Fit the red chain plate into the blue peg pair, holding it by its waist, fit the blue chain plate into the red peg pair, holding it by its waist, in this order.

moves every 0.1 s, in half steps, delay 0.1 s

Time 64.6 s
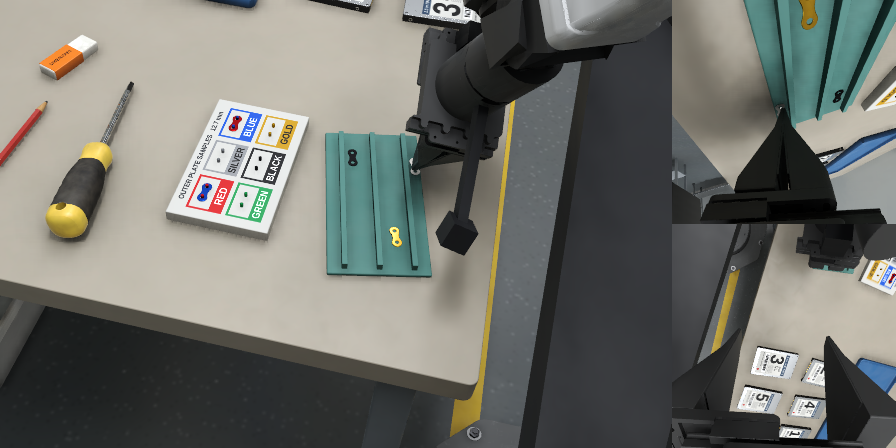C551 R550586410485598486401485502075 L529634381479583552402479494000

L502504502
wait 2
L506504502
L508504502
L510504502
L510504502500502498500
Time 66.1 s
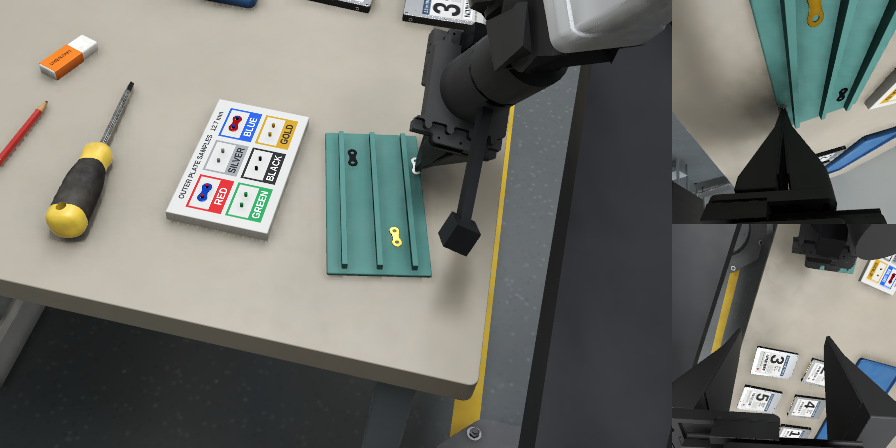C551 R550586410485598486401485502075 L530634381479583552402479495000

L498486488496494492500
L498486488494494478500
L502488492496496466500
L506496496498498458500
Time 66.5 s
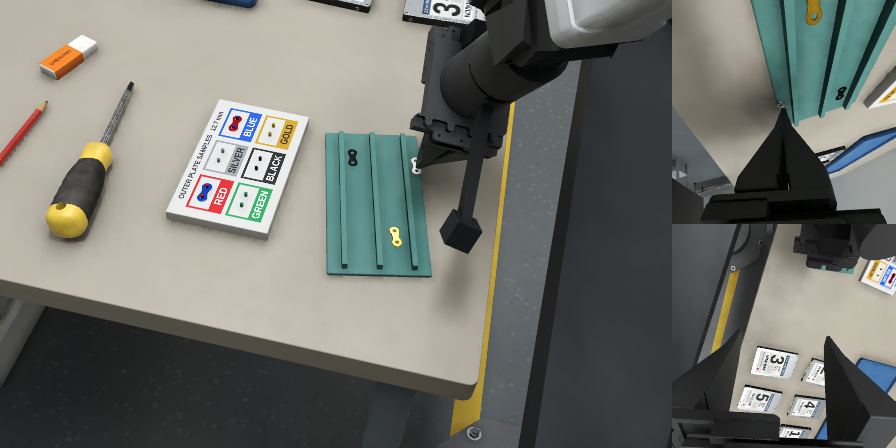C551 R550586410485598486401485502075 L529632381480583552402482492000

L514500500498500456500
L520502504500502460500
L520502506502502466500
L518502504
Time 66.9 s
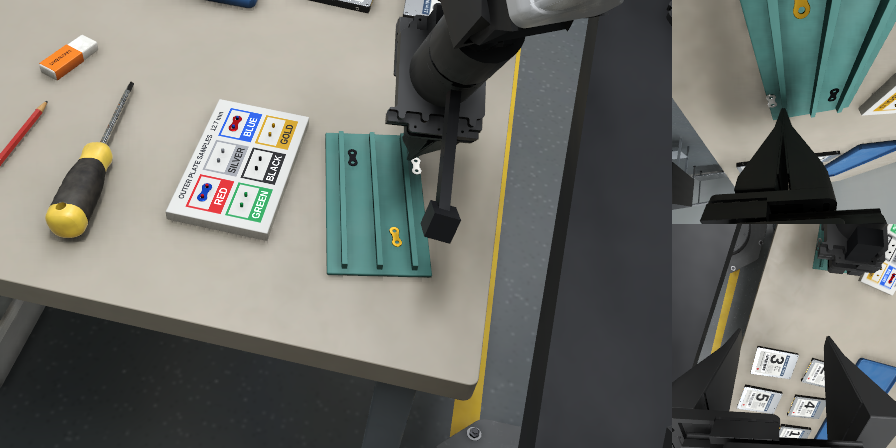C551 R550586410485598486401485502075 L527631382494585553400498491000

hold
hold
hold
hold
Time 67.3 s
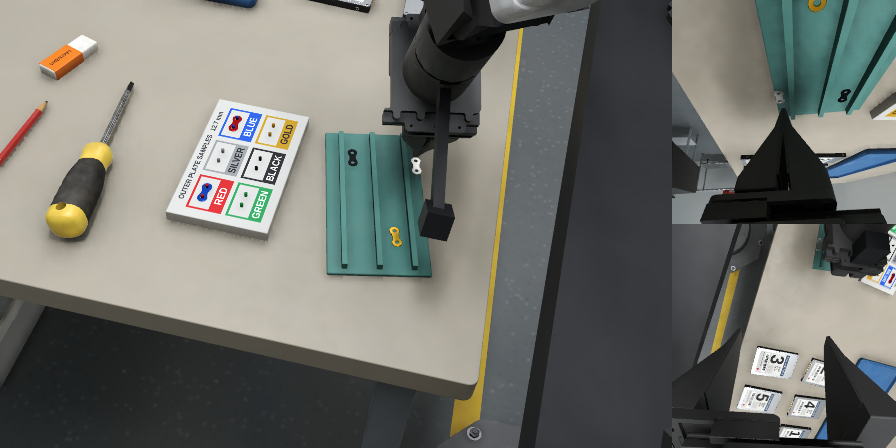C551 R550586410485598486401485502075 L529631382500584554400505492000

hold
hold
L506504498496502496510
L506506498494506496500
hold
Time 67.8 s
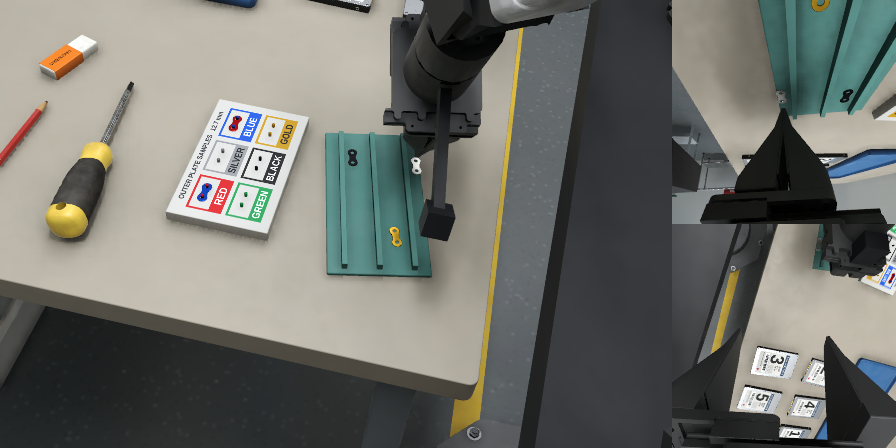C551 R550586410485598486401485502075 L529631383501585553400506492010

hold
hold
hold
hold
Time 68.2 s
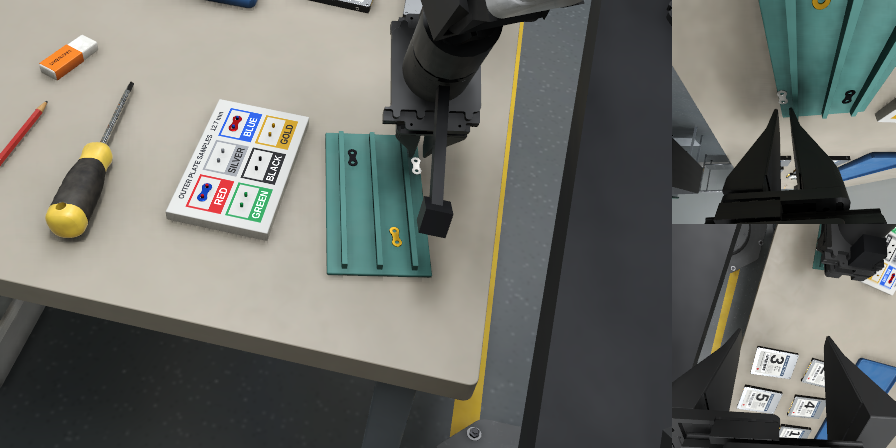C551 R550586410485598486401485502075 L529632383502585552400506494010

hold
L502506500502502500500
L502510502
L502516502
L500516504
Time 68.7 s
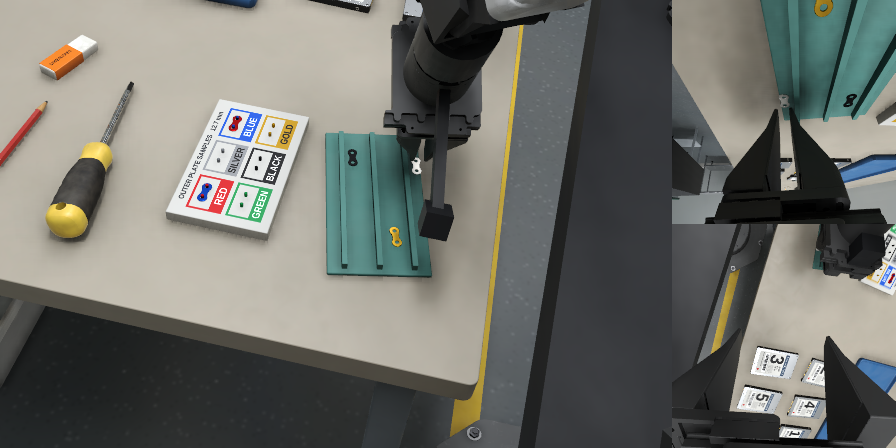C551 R550586410485598486401485502075 L530633382502586552400507494010

L500514504
L500510504
L500508504
hold
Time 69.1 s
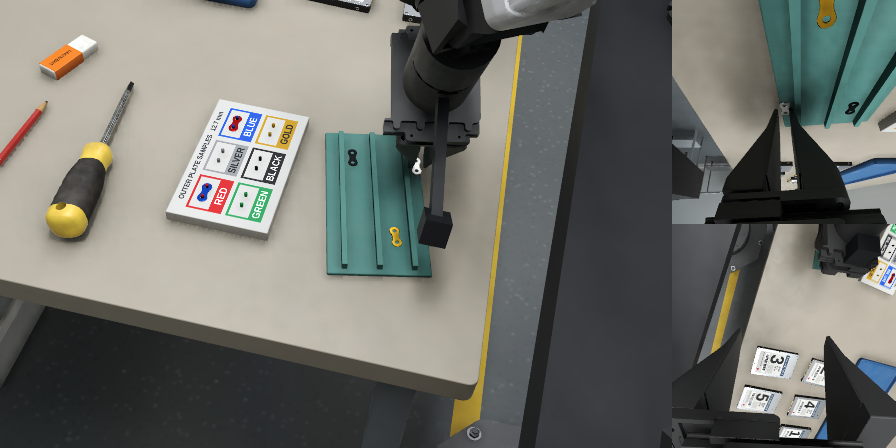C551 R550586410485598486401485502075 L530634382502586552400507494010

hold
L500504504502502500497
hold
hold
hold
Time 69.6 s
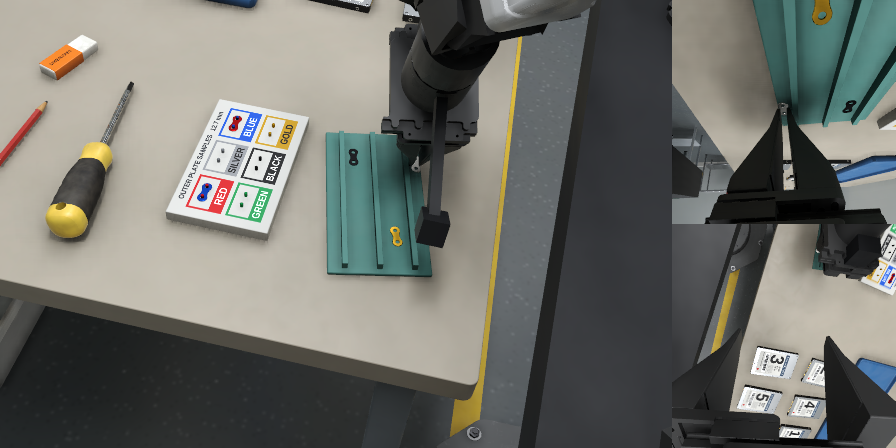C551 R550586410485598486401485502075 L529634383502585553400506494005

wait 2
L504494494498502498500
L502482488496502496500
L498482484496502484500
L492486482496502470500
L490494486496502460500
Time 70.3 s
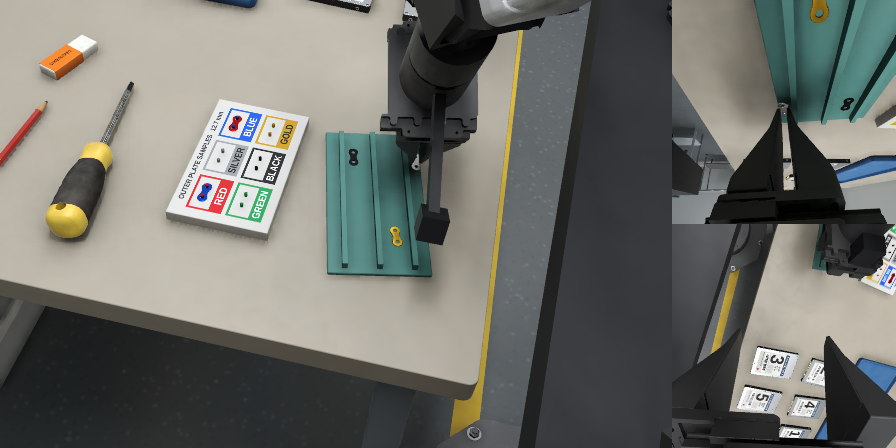C551 R550586410485598486401485502075 L528632382505585553401510493005

L494500488498504458500
L502502492500506462500
L506500496502506468500
hold
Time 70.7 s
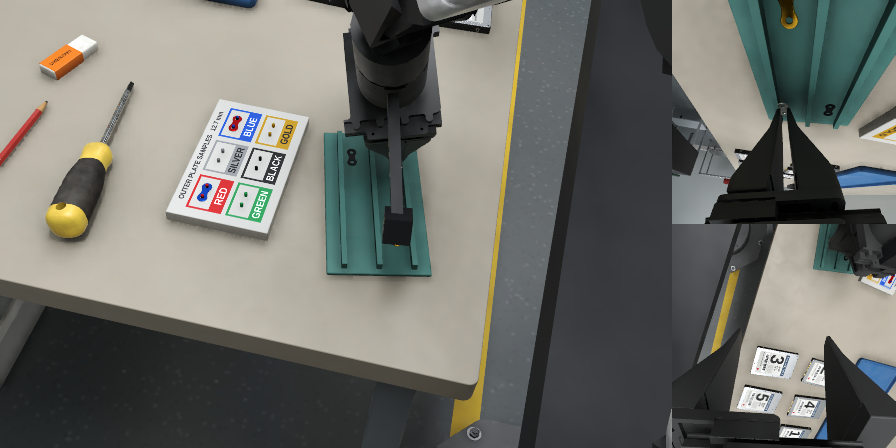C551 R550586410485598486401485502075 L524632381518583553404526492005

L510498500
hold
hold
hold
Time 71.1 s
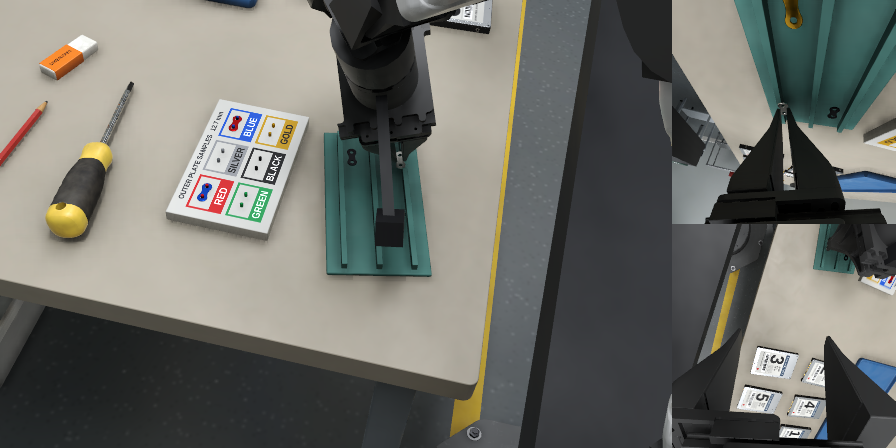C551 R550586410485598486401485502075 L525632381523581553405531493005

hold
hold
hold
L504504500500502496500
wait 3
